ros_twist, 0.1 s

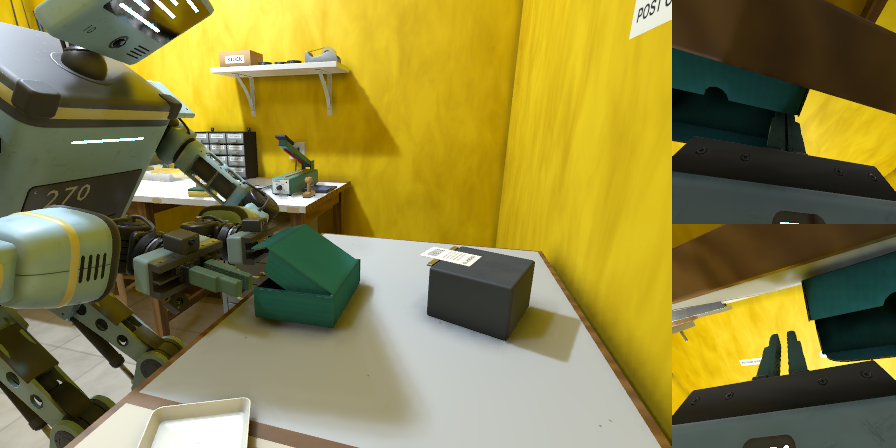R 542 -214 832, 97 -22 -10, 22 98 1, 11. L 574 -27 824, 100 -3 4, 4 100 -7, 1. Base. Camera 763 -614 1028, -22 94 -26, 97 22 0

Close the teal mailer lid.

right_twist: {linear: {x: 0.051, y: -0.009, z: 0.053}, angular: {x: 0.12, y: 0.70, z: 0.14}}
right_gripper: {position: 0.011}
left_twist: {linear: {x: 0.000, y: 0.000, z: 0.000}, angular: {x: 0.00, y: 0.00, z: 0.00}}
left_gripper: {position: 0.000}
cmd_vel: {linear: {x: 0.000, y: 0.000}, angular: {z: 0.00}}
